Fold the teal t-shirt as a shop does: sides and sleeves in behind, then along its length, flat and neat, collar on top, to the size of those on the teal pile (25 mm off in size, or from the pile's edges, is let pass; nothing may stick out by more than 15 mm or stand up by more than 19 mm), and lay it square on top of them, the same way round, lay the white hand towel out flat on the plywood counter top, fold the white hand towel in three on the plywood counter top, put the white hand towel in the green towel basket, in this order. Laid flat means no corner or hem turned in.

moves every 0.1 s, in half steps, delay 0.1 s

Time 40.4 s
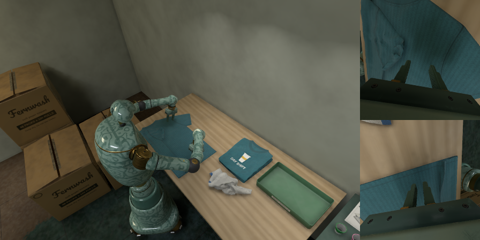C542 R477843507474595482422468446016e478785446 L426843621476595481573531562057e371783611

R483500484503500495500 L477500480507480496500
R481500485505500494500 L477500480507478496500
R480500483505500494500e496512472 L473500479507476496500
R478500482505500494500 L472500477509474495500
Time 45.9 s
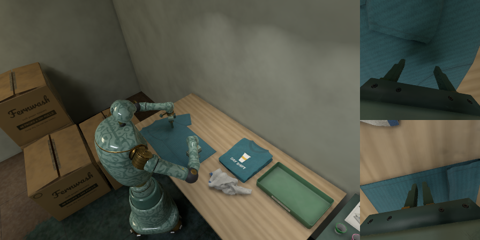C542 R481847507500600500418500443013e475790436 L434847614499600500496500600075e362785613

R503494503 L503494501
hold
hold
B501500500
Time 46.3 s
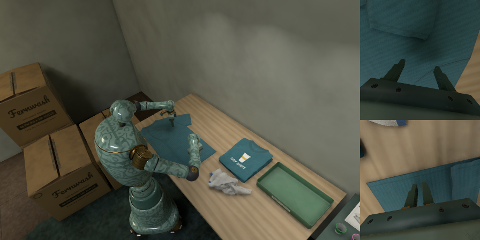C542 R483846508500600500418500442013e475790436 L435846615499600500497500600075e363785613

B505500500
B511500500
B516500500
R503500501 B519500500
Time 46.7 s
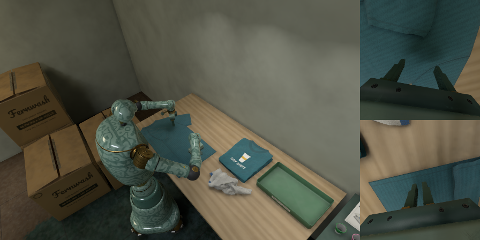C542 R486846510500600500418500442013e479790438 L438846617499600500497500600075e366785615

B521500500
B522500500
B521500500
B519500499
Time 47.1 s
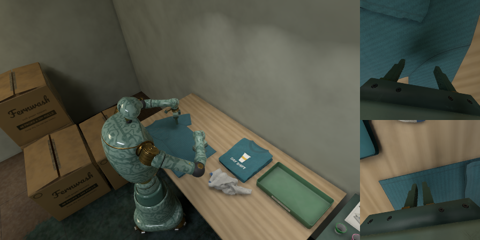C542 R494846515500600500418500443013e487789443 L446846622499600500497500600075e374785620

B515500499
B511500500
hold
hold
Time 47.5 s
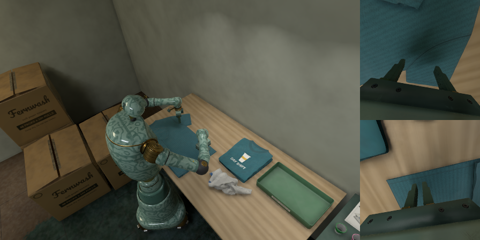C542 R499846518500600500418500443013e491789446 L451846625499600500497500600075e379785623

hold
hold
hold
hold
